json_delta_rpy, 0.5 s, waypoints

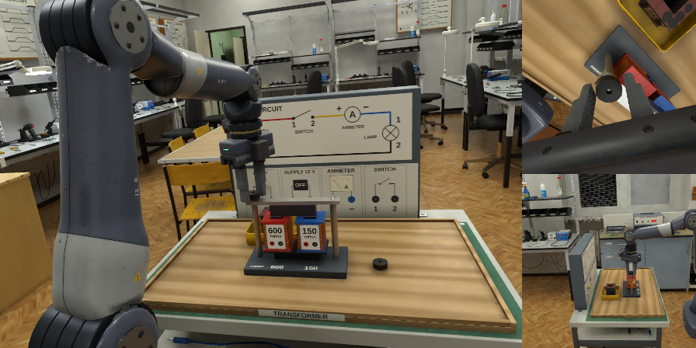R 486 -27 1035, 0 -1 -100, 93 -38 0, 36. Camera -216 -352 1294, 88 38 -27, 37 -92 -10

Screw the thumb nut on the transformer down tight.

{"arm": {"position": {"x": 0.4, "y": 0.6, "z": -0.5}, "rotation": {"roll": 0.4, "pitch": 0.2, "yaw": 63.8}}}
